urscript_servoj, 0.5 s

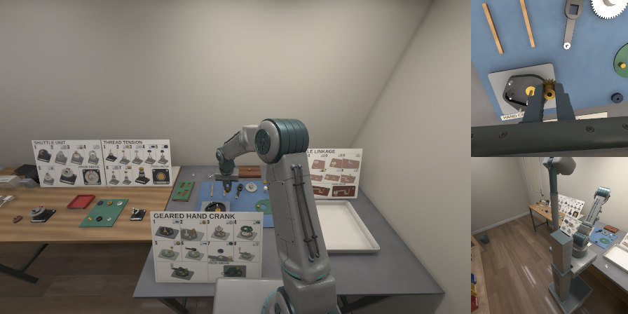R joints -10 38 17 99 -15 45 38, 549 203 151, 1 0 -100, -7 -100 0, 15. Torso joints 614. Base. Camera 10 152 787, 78 1 -62, 2 -100 0
servoj([-0.1743, 0.6558, 0.3014, 1.7291, -0.2655, 0.7912, 0.6711])
rq_move(221)
set_torso([0.614])
set_base([0.000, 0.000, 0.0000])

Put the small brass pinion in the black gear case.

servoj([-0.4048, 0.6960, 0.2739, 1.7427, -0.2620, 0.7305, 0.9230])
rq_move(255)
set_base([0.000, 0.000, -0.0001])
